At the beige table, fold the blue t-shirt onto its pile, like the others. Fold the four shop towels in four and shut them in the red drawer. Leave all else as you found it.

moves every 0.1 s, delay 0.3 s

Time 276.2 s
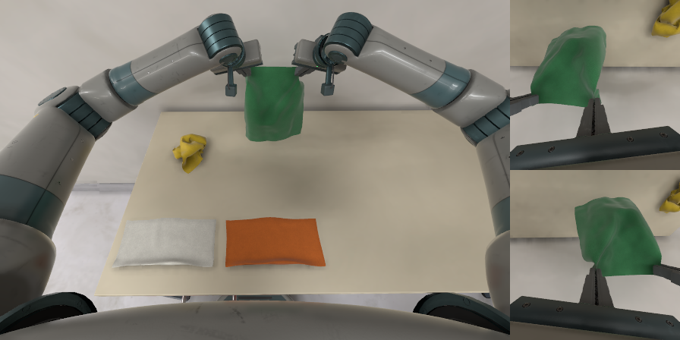C555 R538595412484568572403478499002e621570323 L496595411515567572403523500002e410575333 E500555

R500531507503500500500 L499531506503500500500e501518496
R500534481504501500500 L499534481504499500500e491527490
R500536459505501500500 L499537460506499500500e485534486
R500537448506501500500 L500537448506499500500
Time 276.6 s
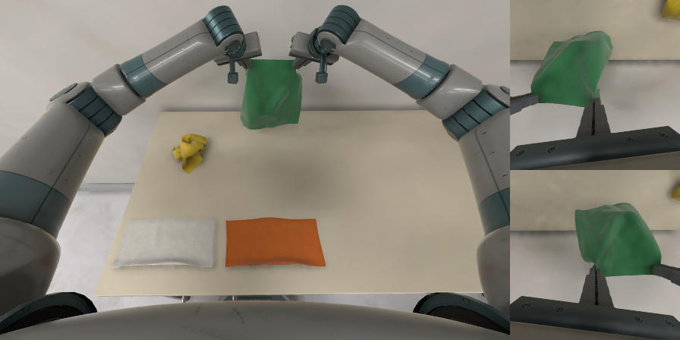C555 R538600427484568572403478500002e614570326 L496600426516568572403523499002e415574334 E500555

R499537445506501500500 L500537445506499500500
R500537447506501500500e518533475 L500537446505499500500
R499535448505501500500e515530476 L500536448505498500500
R500534449505501500500e514529476 L500535449505498500500
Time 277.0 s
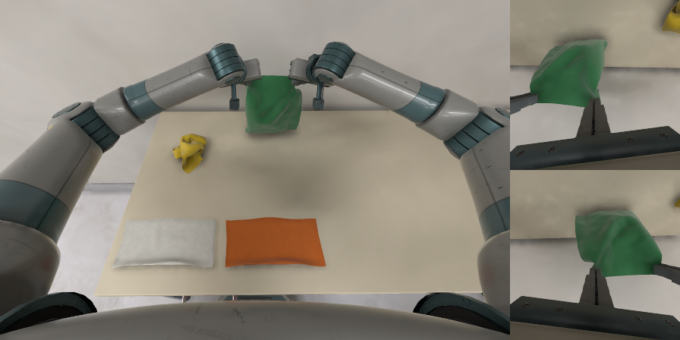C555 R538611416485564575403478499002e618578322 L496610416515563576403523500002e411583331 E500555

R499533449505501500500e511530476 L500534449505498500500
R500532449505501500500e510531475 L500533449505499500500
R499532449506501500500e508532474 L500533449505499500500
R499533449506501500500e507532473 L500533449505499500500
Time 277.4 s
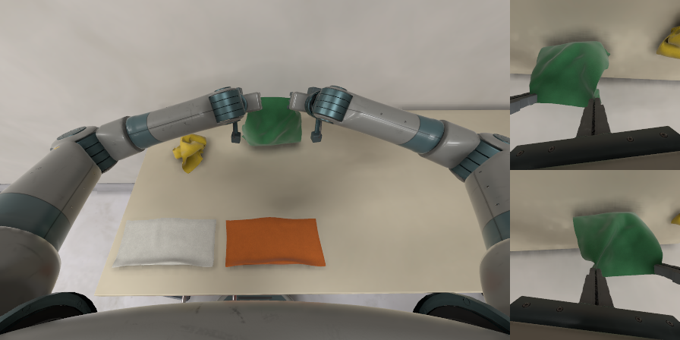C555 R538622401486560579403478499002e624588314 L496622400514559580403523500002e407594325 E500555

R499532449506502500500 L500532449506499500500
R499532448506502500500 L500532449506498500500e499534475
R500532448506502500500 L500532449506498500500e500534474
R500532448506501500500 L500532449507498500500e502534473
